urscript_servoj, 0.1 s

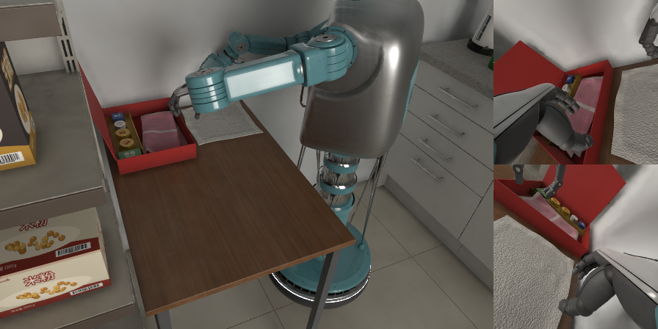R joints 50 15 -52 83 36 -64 11, 556 -29 73, 0 0 -100, 79 61 1, 54, tips 15 12 124, 21 81 125, 4 81 125. L joints 84 48 -99 114 36 -72 89, 511 209 120, 1 0 -100, -99 -17 -1, 55, tips 15 -12 125, 21 -81 126, 4 -82 125. Torso joints 318. Base. Camera -152 1142 827, 32 -70 -63, -89 -45 4
servoj([0.8793, 0.2600, -0.9019, 1.4500, 0.6211, -1.1253, 0.1856]) # right
rq_move(111) # right
set_thumb([0.015, 0.012, 0.124]) # right
set_index([0.021, 0.081, 0.125]) # right
set_middle([0.004, 0.081, 0.125]) # right
servoj([1.4701, 0.8386, -1.7270, 1.9869, 0.6277, -1.2626, 1.5459]) # left
rq_move(110) # left
set_thumb([0.015, -0.012, 0.125]) # left
set_index([0.021, -0.081, 0.126]) # left
set_middle([0.004, -0.082, 0.125]) # left
set_torso([0.318])
set_base([0.000, 0.000, 0.0000])

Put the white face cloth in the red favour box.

rq_move(112) # right
servoj([1.4263, 0.7455, -1.7074, 2.0417, 0.5972, -1.4800, 1.7605]) # left
set_thumb([0.015, -0.011, 0.125]) # left
set_middle([0.004, -0.083, 0.125]) # left
set_base([0.000, 0.000, 0.0001])
